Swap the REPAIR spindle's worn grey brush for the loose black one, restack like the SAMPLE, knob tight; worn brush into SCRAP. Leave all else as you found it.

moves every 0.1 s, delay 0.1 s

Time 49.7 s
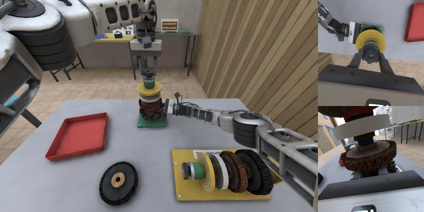C541 R489600365402500518518500598030e568563298 L491554365500600501400500500046e454507303 E500542

L499499499499441500500
L499500499500441501500e503495498
L500499499500441501500
L500498499500441500500
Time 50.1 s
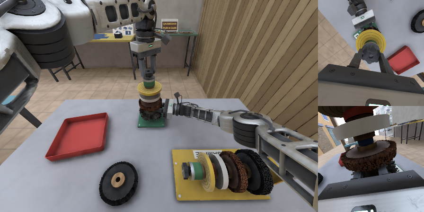C541 R489600365402500518518500598030e568563298 L491553365500600500437500422046e454506303 E500542

L499498500500441500500
L499498500500443500500
L500498500500449500500
L500498500500459500500
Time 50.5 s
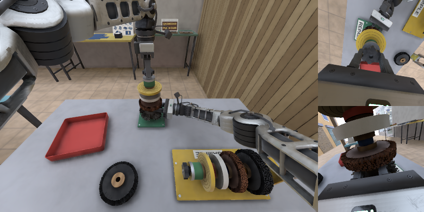C541 R489600365402500518518500598030e568563298 L491552364500600500530500405046e455504302 E500542

L500499500500476500500
hold
hold
hold
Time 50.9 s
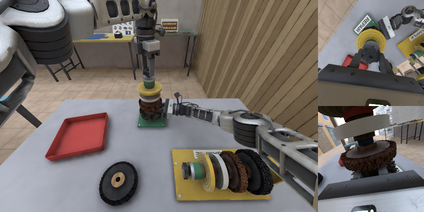C541 R489600365402500518518500598030e568563298 L491552364500600500557500418046e456504302 E500542

L500497500
L500494500
L500490500
L500487500
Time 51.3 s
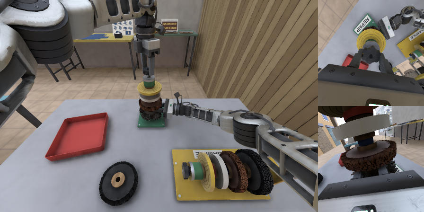C541 R489600365402500518518500598030e569563298 L491550365500600500557500418046e456504302 E500542

L500487500500501500500
L499489498500503500500
L496493495500510500500
L492497491500519500500
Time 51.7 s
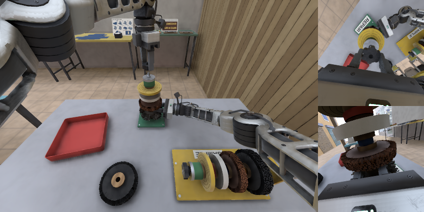C541 R489600365402500518518500598030e568563298 L491545364500600500553500415046e458502301 E500542

L487499487500531500500
L484500482499541500500e464484493
L481500478499548499500
L480500477500552500500
